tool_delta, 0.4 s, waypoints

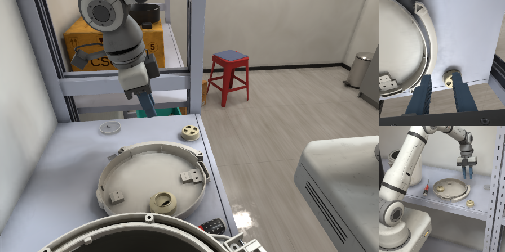R -85 282 485, 20 96 21, -19 -17 97, 27. Camera 408, 0 57 82, 100 -1 0

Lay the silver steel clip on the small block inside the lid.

R606469523522522533500
